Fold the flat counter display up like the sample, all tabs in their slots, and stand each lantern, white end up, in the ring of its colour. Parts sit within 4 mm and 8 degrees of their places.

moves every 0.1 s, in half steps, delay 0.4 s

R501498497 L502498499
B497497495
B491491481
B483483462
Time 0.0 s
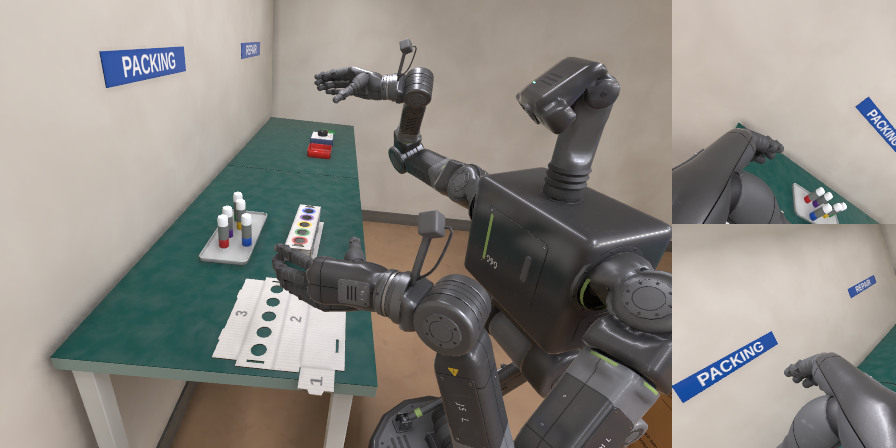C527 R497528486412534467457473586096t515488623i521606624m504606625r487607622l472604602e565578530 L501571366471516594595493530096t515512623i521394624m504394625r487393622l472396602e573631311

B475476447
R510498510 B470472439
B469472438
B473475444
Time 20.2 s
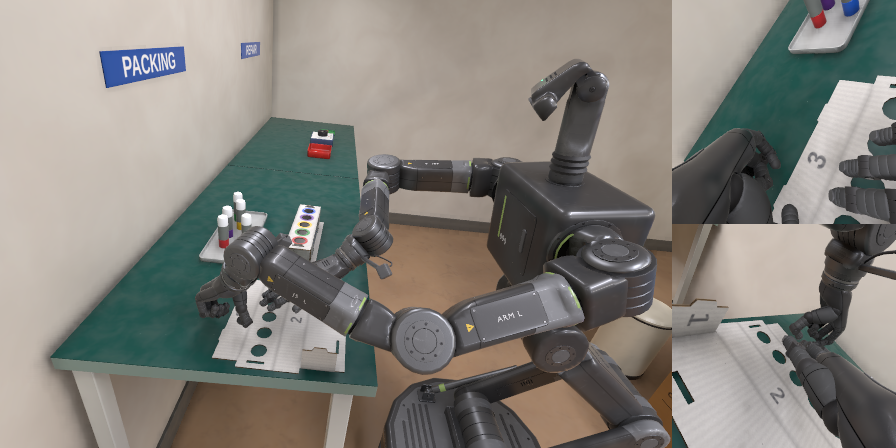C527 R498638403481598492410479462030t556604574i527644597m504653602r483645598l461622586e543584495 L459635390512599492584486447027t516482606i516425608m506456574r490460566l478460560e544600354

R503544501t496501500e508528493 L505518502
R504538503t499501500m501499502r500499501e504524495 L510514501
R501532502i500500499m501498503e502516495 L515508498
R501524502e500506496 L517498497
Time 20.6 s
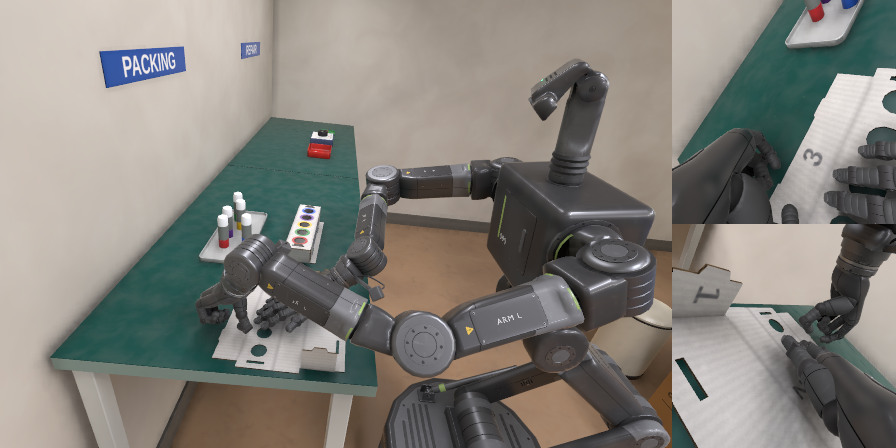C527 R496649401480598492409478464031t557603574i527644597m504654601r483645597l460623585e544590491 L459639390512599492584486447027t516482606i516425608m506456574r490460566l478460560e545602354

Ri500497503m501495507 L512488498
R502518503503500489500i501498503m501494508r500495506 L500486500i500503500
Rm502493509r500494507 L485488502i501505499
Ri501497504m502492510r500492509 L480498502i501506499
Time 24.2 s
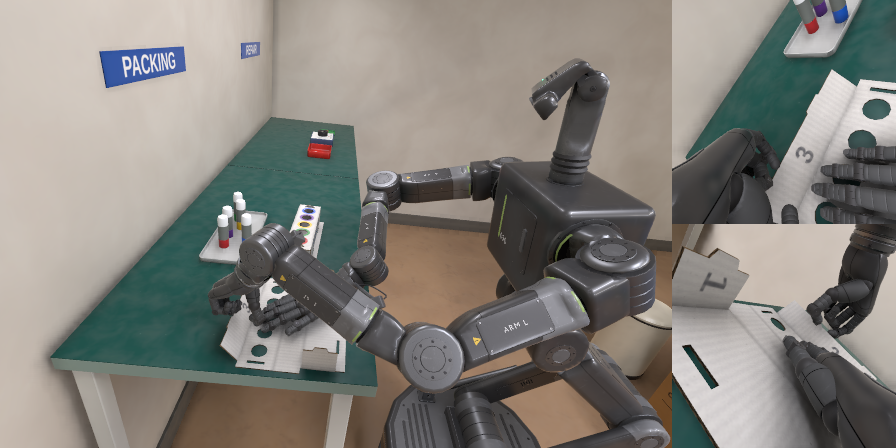C527 R495651401472595490411470464030t556604574i527642598m504654601r483644598l461619590e545595491 L465632390511599493584487448026t516482606i516425607m506456574r490460566l478460560e547604349

R507512505r500492508 L529506498i500504500
R509508504m501483516l500499501 Li500503500
R509508504m501483515r500493507l500502497
R509508504m501484514r500494506 Li500502500
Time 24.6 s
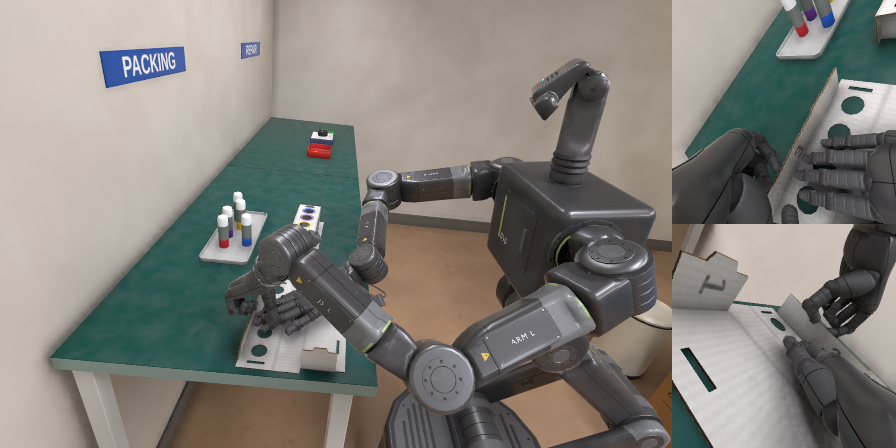C527 R495650401474596490411472464030t556604574i527644597m504654602r482643598l460621587e545594491 L474631389511599493584487447024t516482606i517430606m506456574r490460566l478460560e550608344

Rr500495505 Li500501500
Rr500497504l499503496 Li500500501
Rm501485512r499497503 Li500499501
Rm501486512r499498502 L497500499i500499501
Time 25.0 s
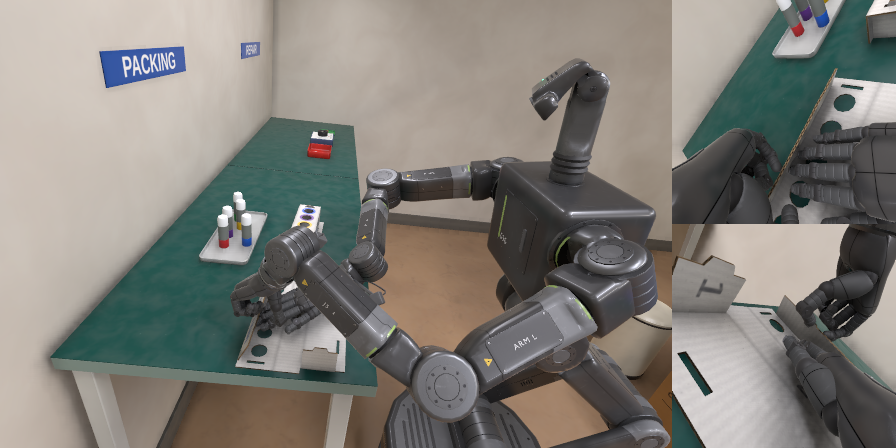C527 R495649401475596490411473464029t556604574i527644597m504652604r482642601l461620589e545593491 L476631389511599493584487447024t516482606i517429607m506456574r490460566l478460560e551610343

Rm501487511r499499501 L475498500i500499501
L456496504i500499501
L447494504
R506502503m501487512r500498502 L454490503500498500500
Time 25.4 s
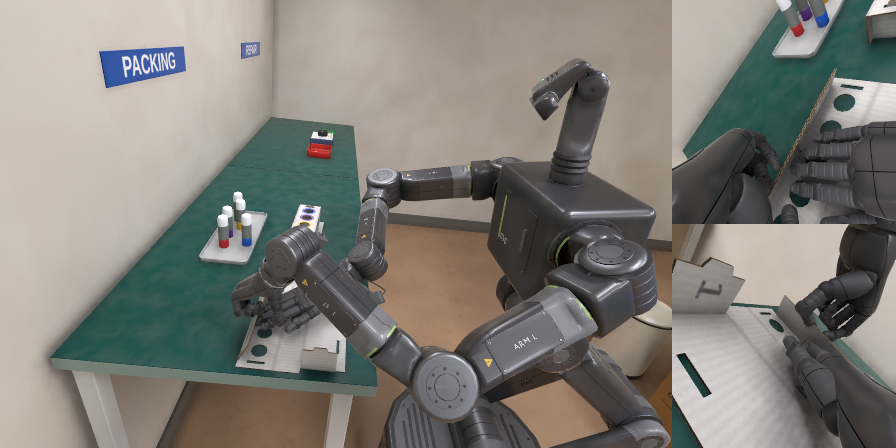C527 R495649401476597491411474464029t556604574i527644597m505652604r482642601l461621588e544593491 L476631389511599493584487447025t516482606i517428607m506456574r490460566l478460560e551610343

R506476503 L472486499501490502500
R513454499r500498501e492466502 L492486493499484503500i500499499
R534442490502498495500m500490509r500502498e493462499 L501486490499482503500
R559450479501496497500m500499501r500504496e493472492 L503486489500482500500
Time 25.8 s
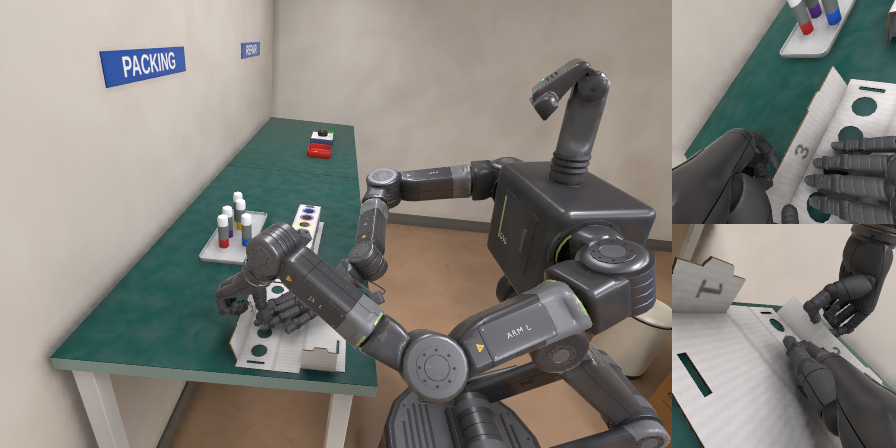C527 R496649401476597491410474464029t556604574i527644597m505652603r482643600l461621588e544593491 L468631389513599493584486447026t516482606i516426608m506456574r490460566l478460560e548606347

R585474468501494497500m499510491e496492484 L504486491500480500500
R601500464501494497500m499512489e499510473 L504488491500480500500
R607516461m499509491e501522465 L502488492500482500500
R596526467501496497500m500504495e502528462 L502488492500482500500
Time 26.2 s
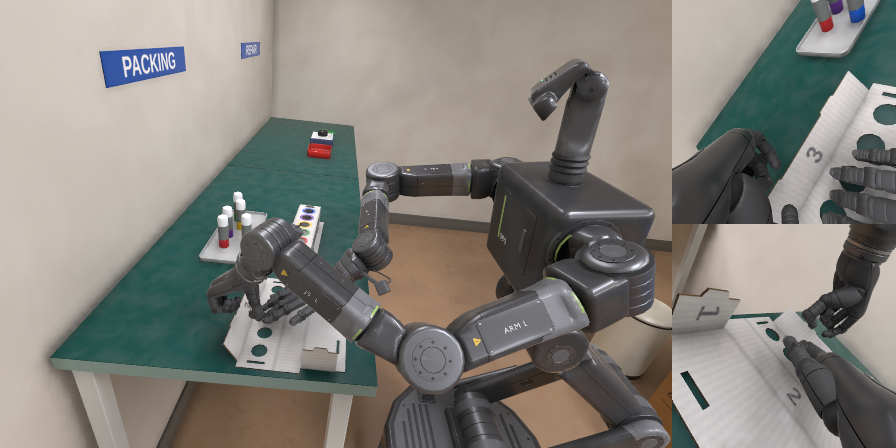C527 R499641400479597491410477463023t556604574i527644597m505640615r482643600l461621588e543588491 L465628388512599494589486456026t516482606i517425607m506456574r490460566l478460560e546603348

R571544476m500502498e504534470 L504490491500482500500
R542556488 L504488491498480501500
R518560495l500499501 L502486492500480500500
R506552499l500502497 L503488494500484500500
